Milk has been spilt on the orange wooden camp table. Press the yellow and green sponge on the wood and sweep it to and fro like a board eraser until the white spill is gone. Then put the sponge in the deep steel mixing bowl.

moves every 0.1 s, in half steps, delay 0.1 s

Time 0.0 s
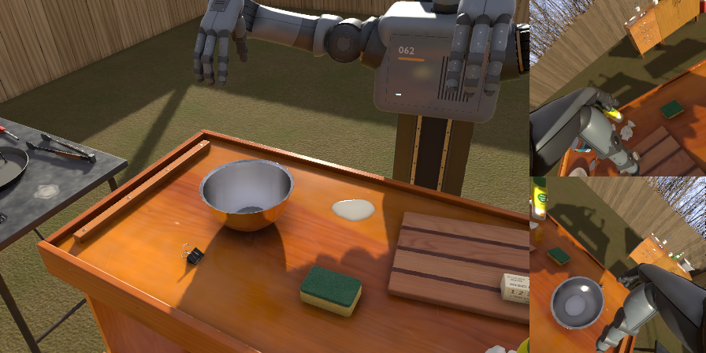C534 R478585479500600500459500409096t517487622i529606624m506607625r482607621e478587574 L570567415500600501540500592096t517513622i529394623m506393625r482393621e660562441

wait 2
Re495512491
Re492520486
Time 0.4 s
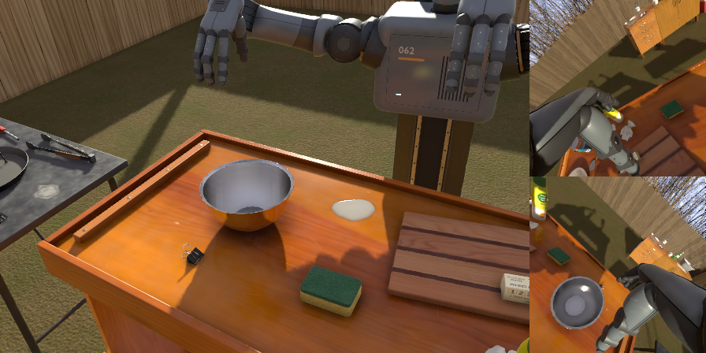C534 R478585479500600500459500409096t517487622i529606624m506607625r482607621e478588573 L570567415500600501540500592096t517513622i529394623m506393625r482393621e660562441

R501502497e492516484
R507506489e497502490
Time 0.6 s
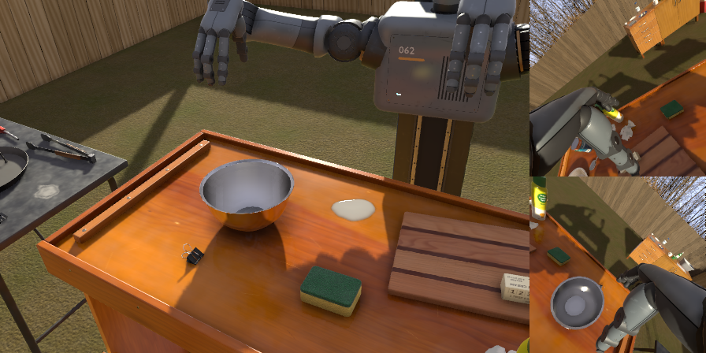C534 R478585479500600500459500409096t517487622i529606624m506607625r482607621e477590571 L570567415500600500540500592096t517513622i529394623m506393625r482393621e660562441

R514510477e501484495
R522516463
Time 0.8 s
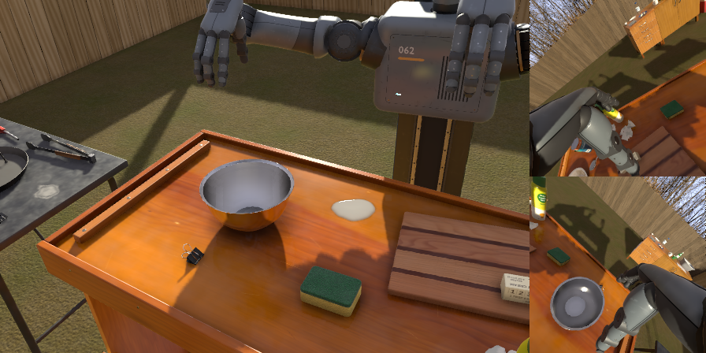C534 R478586477500600500459500409096t517487622i529606624m506607625r482607621e477589570 L569567415500600500540500592096t517513622i529394623m506393625r482393621e660562441

R528520450
R529524447e508450490
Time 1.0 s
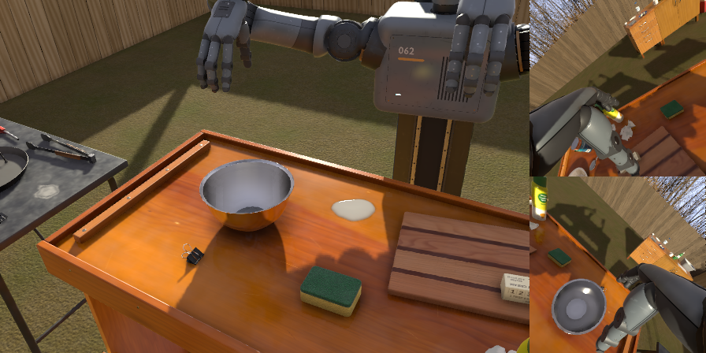C534 R481588473500600501459501409096t517487622i529606623m506607625r482607621e479582571 L570567415500600500540500592096t517513622i529394623m506393625r482393621e660563441

R526522454e495484473
R523520456497502499500 L500500500
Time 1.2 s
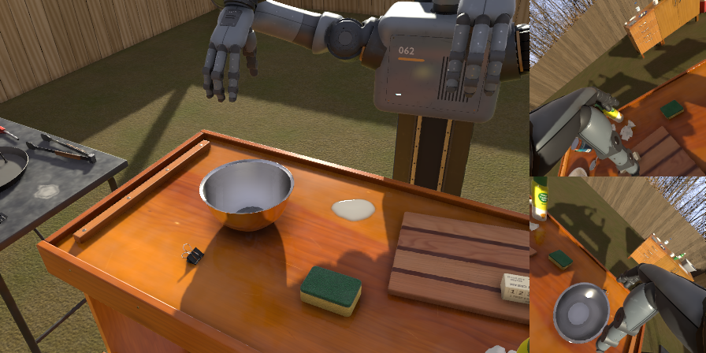C534 R484591468500600501459501409096t517487622i529606623m506607625r482607621e478580568 L570567415500600500540500592096t517513622i529394623m506393625r482393621e660562441

R520520455
R526524450
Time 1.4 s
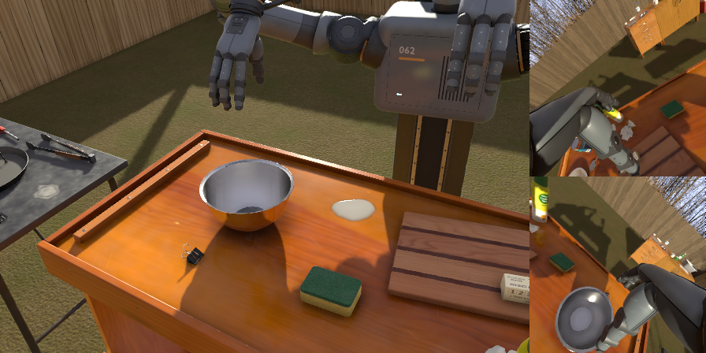C534 R486593463500600500458500409096t517487622i529606623m506607625r482607621e476583561 L570567415500600500540500592096t517513622i529394623m506393625r482393621e660562441

R537530433500502500500
R545536419
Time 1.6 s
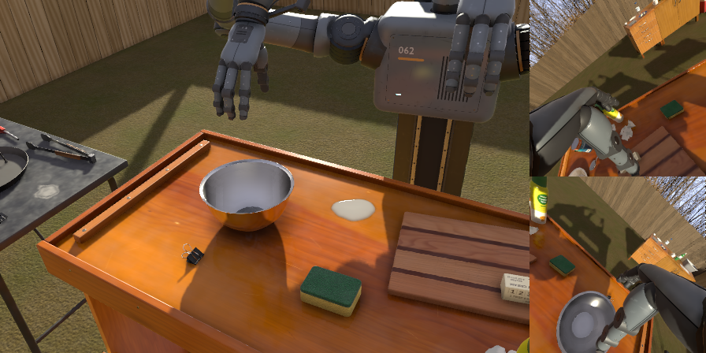C534 R489596457500600500458500409096t517487622i529606623m506607625r482607621e474587552 L569567415500600500540500592096t517513622i529394623m506393625r482393621e660562441

R546538414
R546540414500502500500
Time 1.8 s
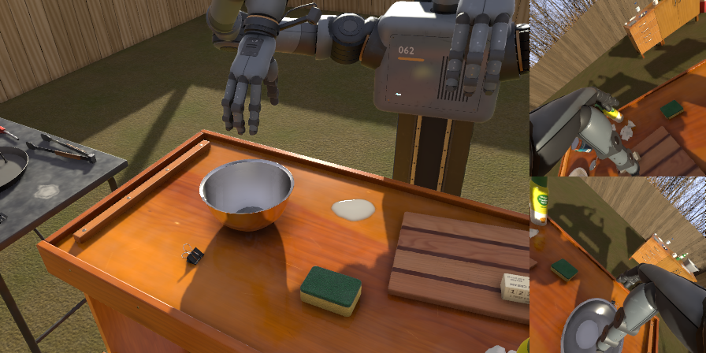C534 R494600448500600501457501410096t517487622i529606623m506607625r482607621e474591541 L570567415500600500540500592096t517513622i529394623m506393625r482393621e660562441

R545540417
R545540417497502499500
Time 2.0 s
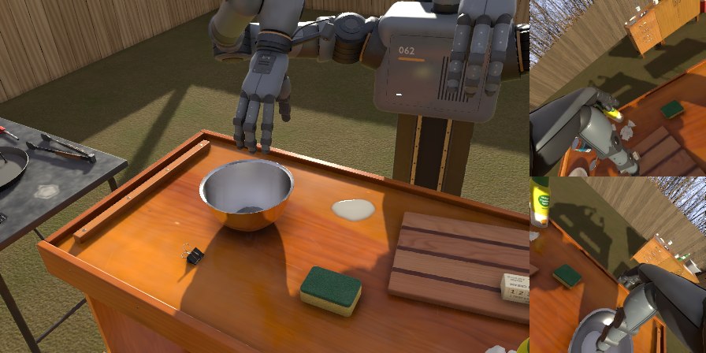C534 R499604438500600501456501410096t517487622i529606623m506607625r482607621e475593531 L570567415500600500540500592096t517513622i529394623m506393625r482393621e660562441

R545540417497502499500
R545542417
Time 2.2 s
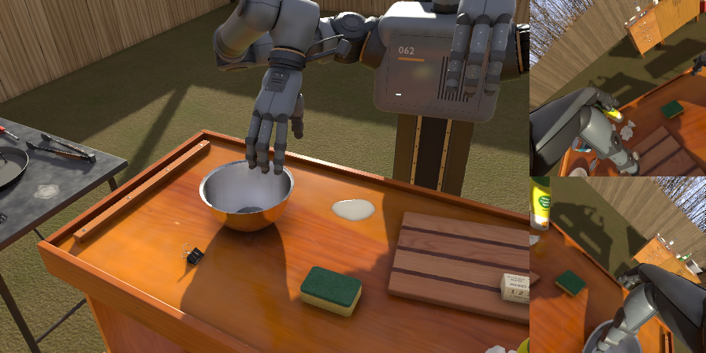C534 R504609429500600501456501410096t517487622i529606623m506607625r482607621e478595522 L570567415500600500540500592096t517513622i529394623m506393625r482393621e660562441

R544542415497502499500
R544546418e539522430
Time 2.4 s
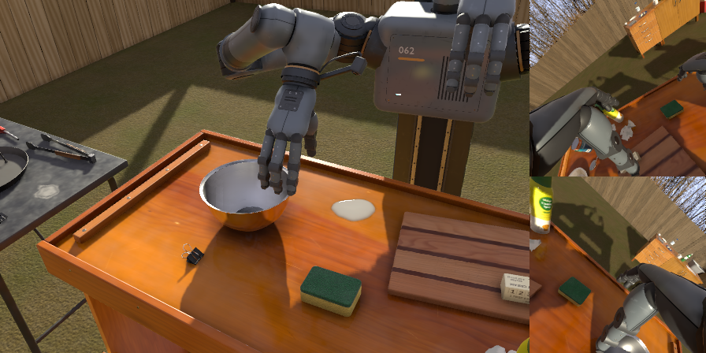C534 R509614420500600501455501410096t517487622i529606623m506607625r482607621e482596513 L570567415500600500540500592096t517513622i529394623m506393625r482393621e660562441

R540554422500502500500e539526437
R536564432
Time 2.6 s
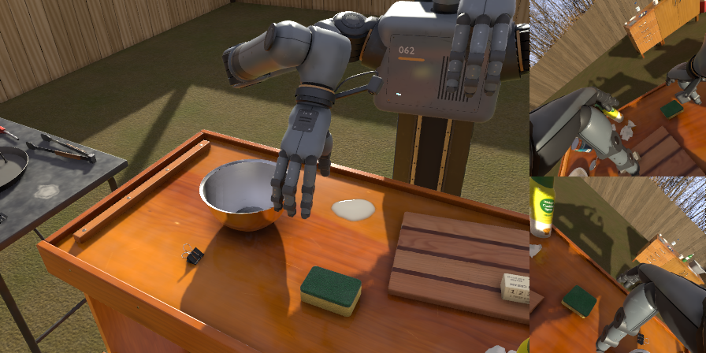C534 R514619411500600501455501411096t517487622i529606623m506607625r482607621e487598506 L570567415500600500540500592096t517513622i529394623m506393625r482393621e660562440

R529576443497502499500
R519584458
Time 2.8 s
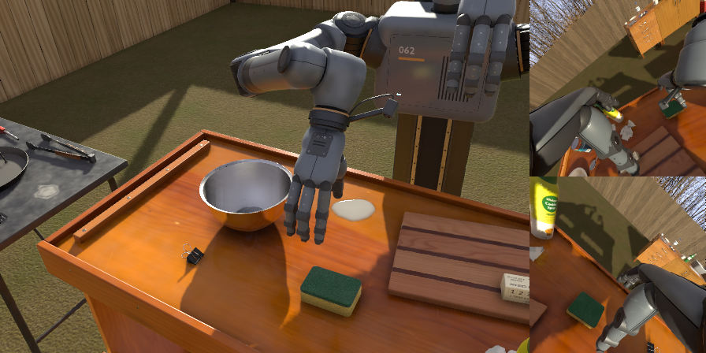C534 R518626403500600501454501411096t517487622i529606623m506607625r482607621e491601501 L570567415500600501540500592096t517513622i529394623m506393625r482393621e660562441

R510588478
R503578489
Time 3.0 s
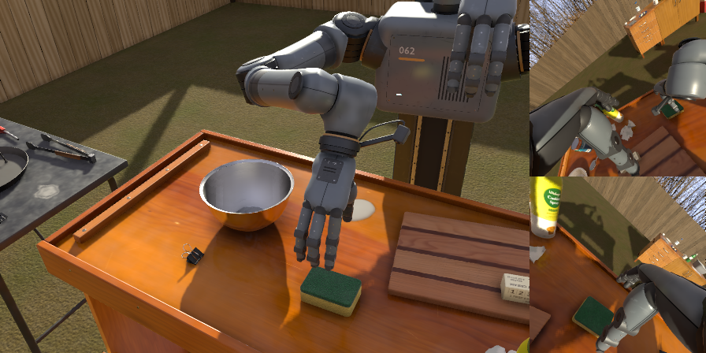C534 R520636399500600500454500411096t517487622i529606623m506607625r482607621e492605500 L570567415500600501540500592096t517513622i529394623m506393625r482393621e660562441

R500556496
R500532500
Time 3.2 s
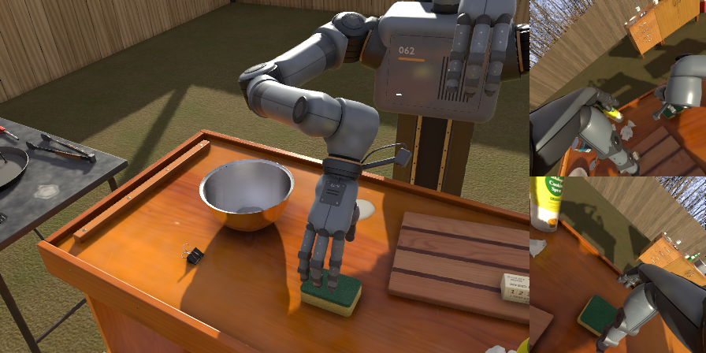C534 R521644398500600500454500411096t517487622i529606623m506607625r482607621e492607500 L570567415500600500540500592096t517513622i529394623m506393625r482393621e660562441

hold
R498502501
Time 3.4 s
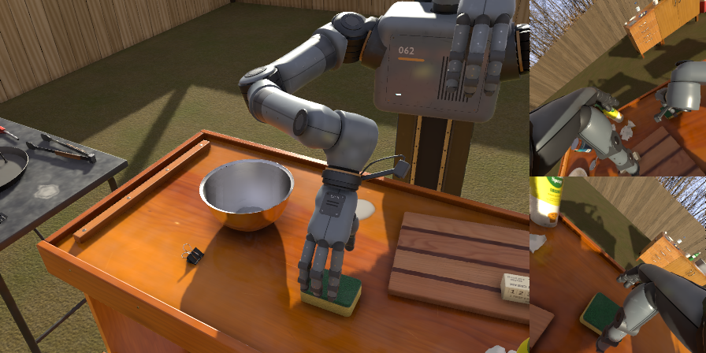C534 R521646398500600500454500411096t517487622i529606623m506607625r482607621e492608500 L570567415500600501540500592096t517513622i529394623m506393625r482393621e660562441

hold
hold
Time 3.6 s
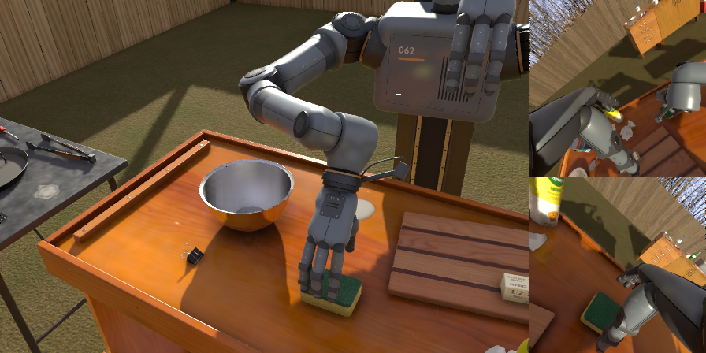C534 R521646398500600500454500411096t517487622i529606623m506607625r482607621e492608500 L570567415500600501540500592096t517513622i529394623m506393625r482393621e660562441

R495510503t500504501i500496501m500496500r500496500
R491524505m500495500r500495500
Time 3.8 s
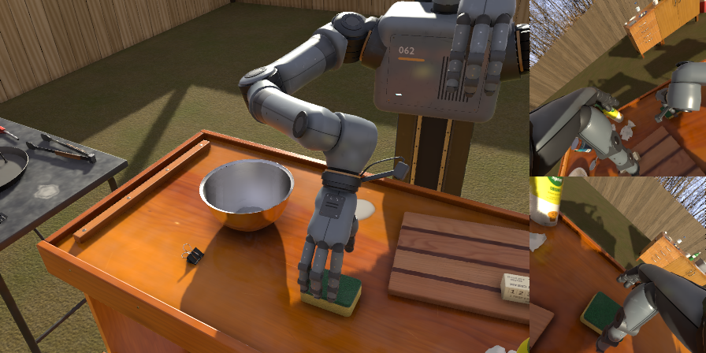C534 R520647398500600500454500411096t517487622i529606624m506607625r482607621e492609501 L570567415500600501540500592096t517513622i529394623m506393625r482393621e660562441

R491542505i500496501m500495500r500495500e498524508
R493554504t500505501i500496500m500495500r500495500e501532509
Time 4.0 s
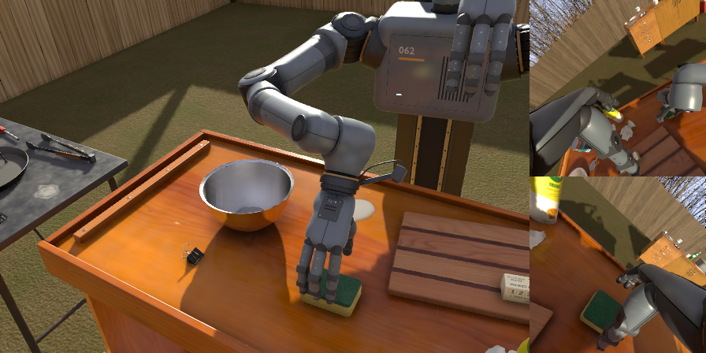C534 R519650399500600500454500411095t517491623i529602625m506603625r482602621e492611502 L570567415500600501540500592096t517513622i529394623m506393625r482393621e660562441

R497548502t500507502i500497501m500499500e501522506
R498532501t500515502i500493501m500498500
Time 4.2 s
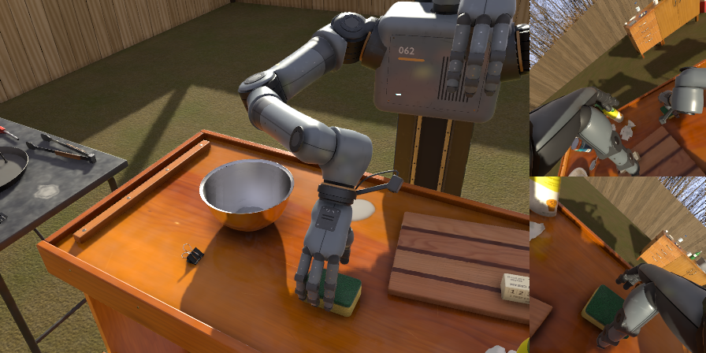C534 R519656399500600500454500411090t517493623i528599625m506600625r483600621e492614503 L570567415500600501540500592096t517513622i529394623m506393625r482393621e660562441

R501516502t500503500i500498500
R501506502500502500500t500507501i500495501m500496501
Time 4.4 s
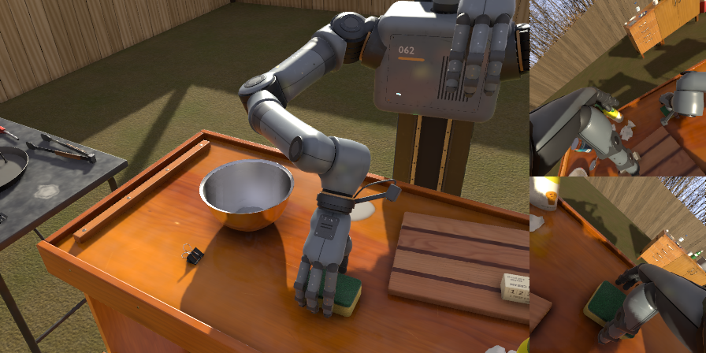C534 R519659400500600500454500411080t517501625i528596626m506600625r483599621e492614503 L570567415500600500540500592096t517513622i529394623m506393625r482393621e660562441

Rt500493499i500503499m500499500
Rt500494499
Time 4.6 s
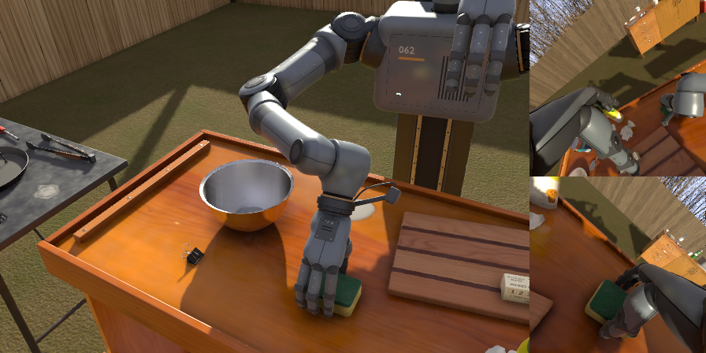C534 R519659400500600500453500411078t517502625i528595626m506598625r483599621e492614503 L570567415500600500540500592096t517513622i529394623m506393625r482393621e660562441

Rt500496499i500501499m500498500r500497500
Rt500506499i499494500m500492500r501492500
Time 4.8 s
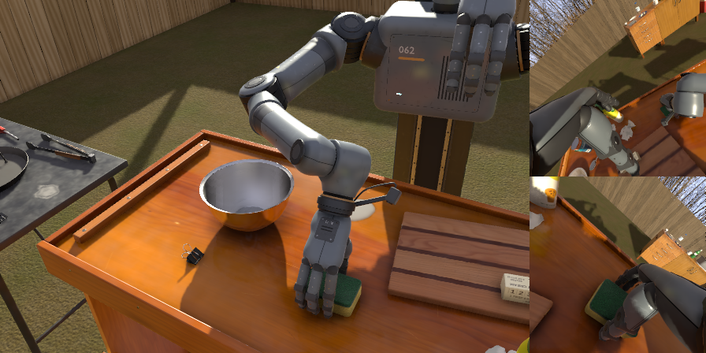C534 R519659400500600500453500412084t517497624i528597625m506598625r483598621e492614503 L570567415500600501540500592096t517513622i529394623m506393625r482393621e660562441

Rt500510500i499488500m500488500r501488500
Rt500510500i499489500m500489500r501488500
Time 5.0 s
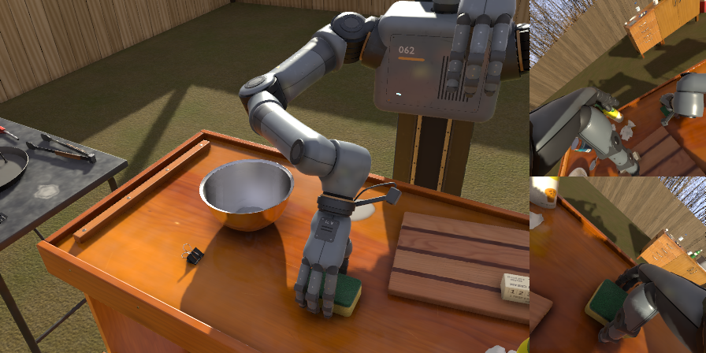C534 R519659400500600500453500412076t517501624i528593625m506593625r483593621e492614503 L570567415500600501540500592096t517513622i529394623m506393625r482393621e660562441

Ri500496500m500495500r500495500
Rt500508500i500497500m500498500r500496500
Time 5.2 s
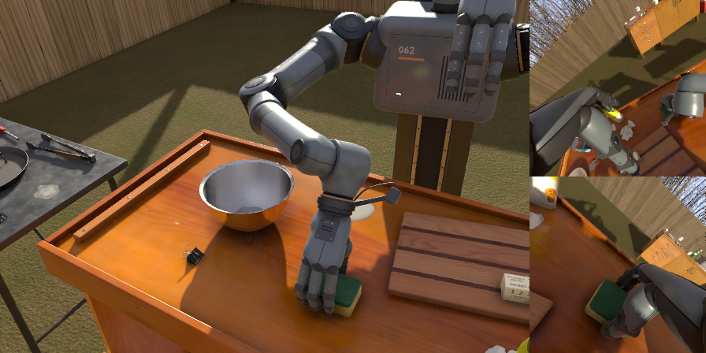C534 R519659400500600500453500412063t517506624i527586625m506586625r484585621e492614503 L570567415500600501540500592096t517513622i529394623m506393625r482393621e660562441

Rt501522498i499489500m500494499r500497500
Rt502535493i499481498m500490498r500496500
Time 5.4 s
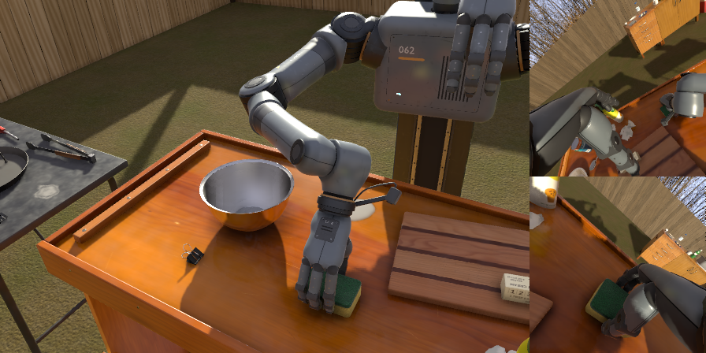C534 R519659400500600500453500412060t517509624i527586625m506586625r484585621e492614503 L570567415500600501540500592096t517513622i529394623m506393625r482393621e660562441

Rt502536491i498479497m500487498r501494500
Rt502526492i499481496m500486498r501490500
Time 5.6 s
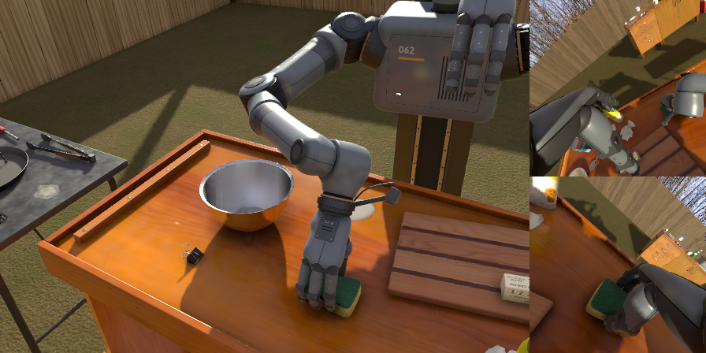C534 R519659400500600500453500412038t517524623i526578625m506581624r484583621e492614503 L570567415500600501540500592096t517513622i529394623m506393625r482393621e660562441

Rt501514497i499487498m500489499r501488500
Rt500504500i499492499m500492500r501488500
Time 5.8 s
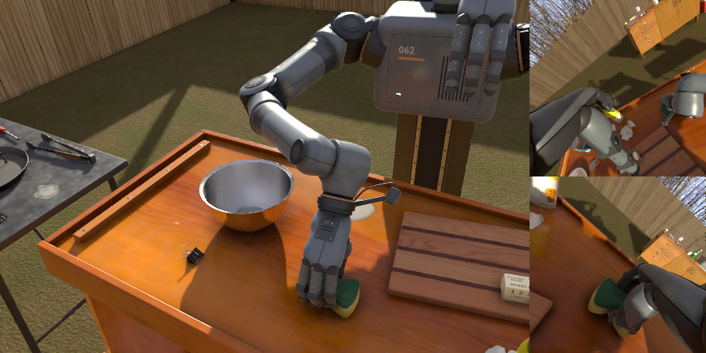C534 R519659400500600500453500412026t518531621i526572624m506575624r485578621e492614503 L570567415500600501540500592096t517513622i529394623m506393625r482393621e660562441

Rt500501500i500495500r501490499
Rt500502500r501492499
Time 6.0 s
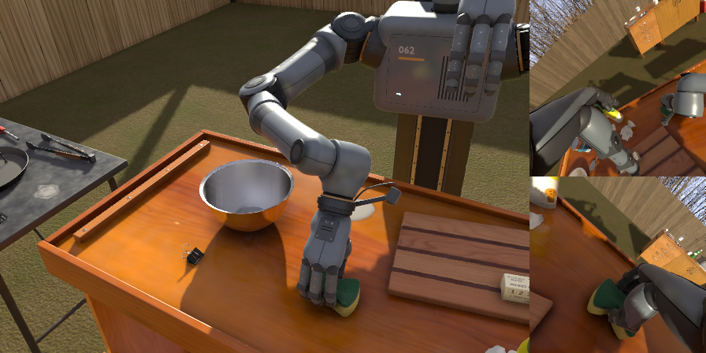C534 R519659400500600500453500412029t518527623i526572624m506573624r485573622e492614503 L570567415500600501540500592096t517513622i529394623m506393625r482393621e660562441

R500498500t500503500i500496500
R500490500t500504500i500497500m500498500
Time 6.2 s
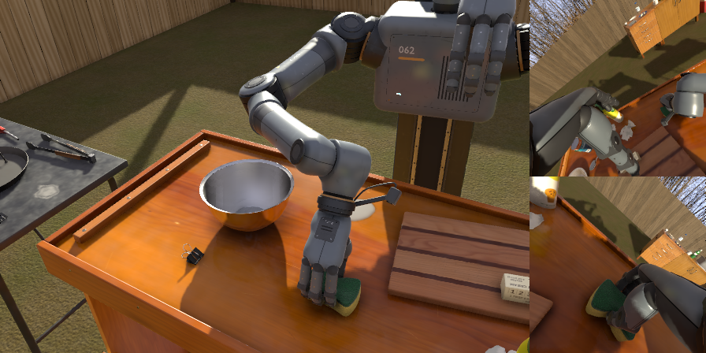C534 R519659400500600500453500412033t518522623i526572625m506571624r485570621e492614503 L570567415500600501540500592096t517513622i529394623m506393625r482393621e660562441

R501476502t499504499
R504456511500504500500i500497500
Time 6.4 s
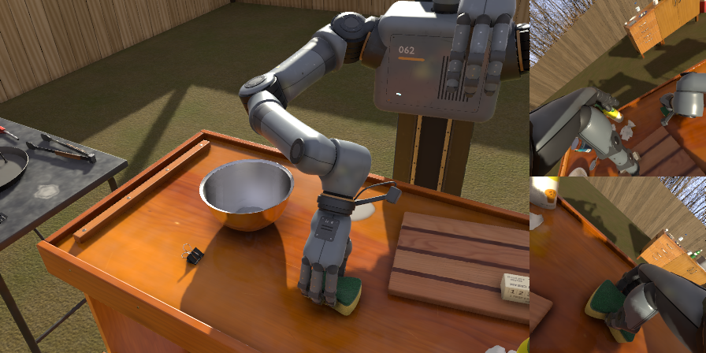C534 R519658400500600500453500412036t518520624i526573625m506572625r485569621e492613503 L570567415500600501540500592096t517513622i529394623m506393625r482393621e660562441

R509444523500506500500t499505499i500497499
R515448545500506500500
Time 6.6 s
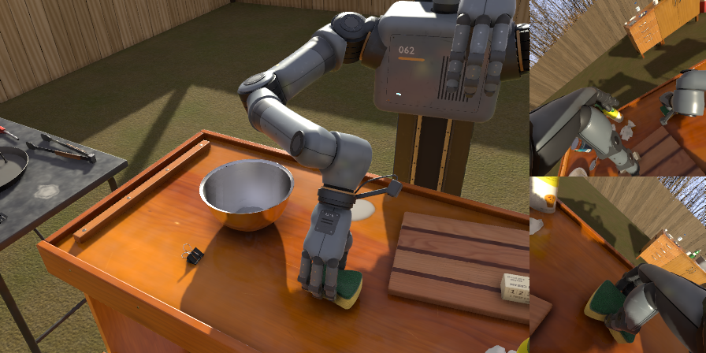C534 R519653401500600500452500412039t517517624i526573625m506572625r485569621e490611503 L570567415500600501540499592096t517513622i529394623m506393625r482393621e660562441

R523462565500506500500i500498500
R527480580500506500500t500506500i500498500e473498537
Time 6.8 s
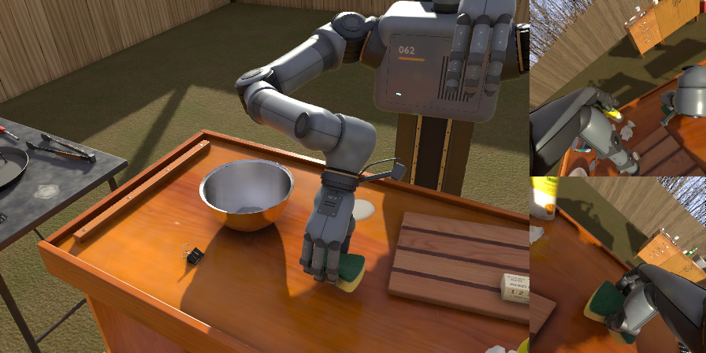C534 R521647407500600499450499414039t517517624i526573625m506572625r485569621e487609506 L570567415500600501540499592096t517513622i529394623m506393625r482393621e660562441

R529494587502506499500e476504538
R532500593503508501500e478502537
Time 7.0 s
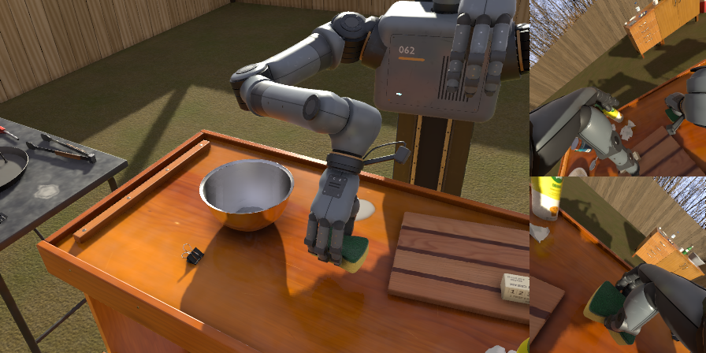C534 R525646416500600499448499415041t517515624i526574625m506572625r485569621e485609511 L570567415500600501540500592096t517513622i529394623m506393625r482393621e660562441

R533502590503508501500e482500532
R533502590502506499500t500508499m500499500e483500534
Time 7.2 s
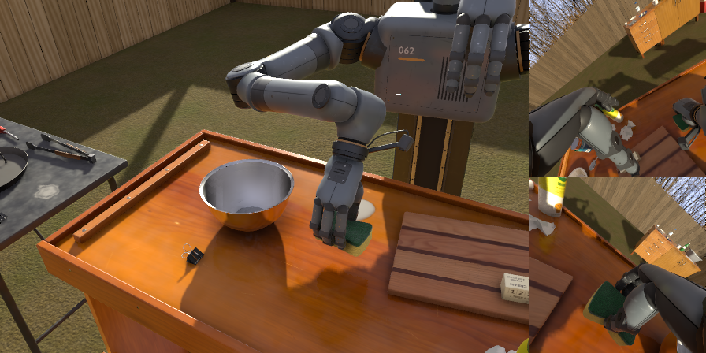C534 R528645426500600499445499416042t517515624i526574625m506572625r485569621e482609515 L570567415500600501540499592096t517513622i529394623m506393625r482393621e660562441

R531504586502506499500
R524512567
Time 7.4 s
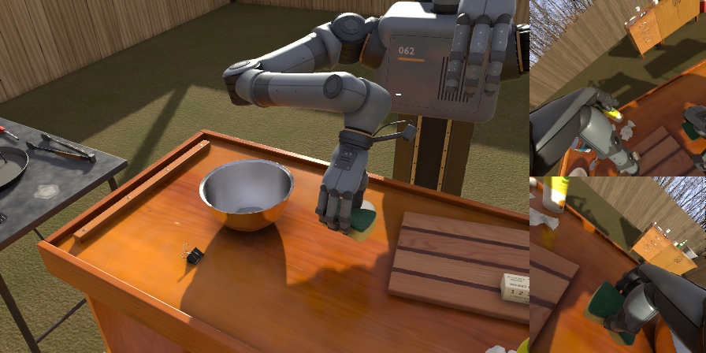C534 R532646435500600499443499418042t517515624i526574625m506572625r485569621e481609518 L570567415500600501540499592096t517513622i529394623m506393625r482393621e660562441

R516524546502504499500
R510528524
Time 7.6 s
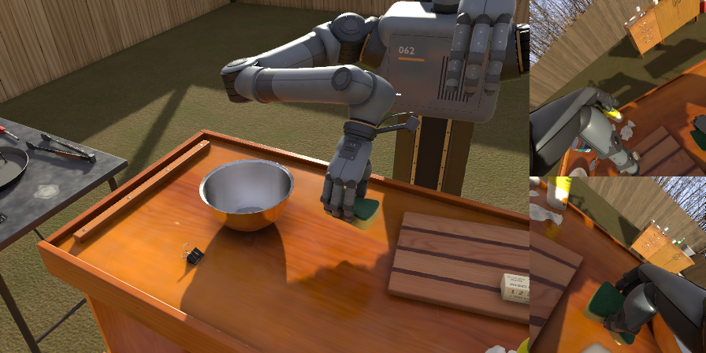C534 R534647442500600499442500418042t517515624i526574625m506572625r485569621e480610520 L570567415500600500540500592096t517513622i529394623m506393625r482393621e660562441

R503526510
R502514503
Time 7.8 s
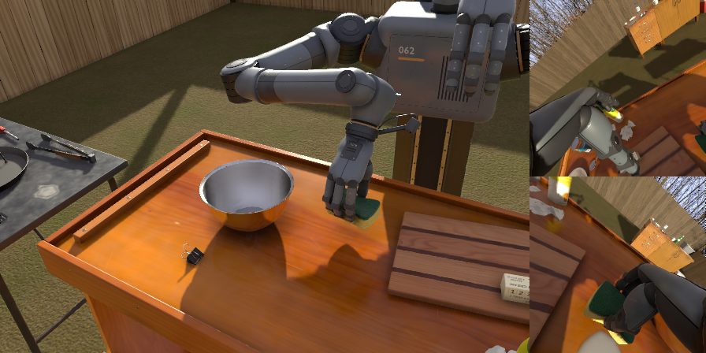C534 R535650444500600500441500419042t517515624i526574625m506572625r485569621e480611521 L570567415500600501540500592096t517513622i529394623m506393625r482393621e660562441

hold
R500500500
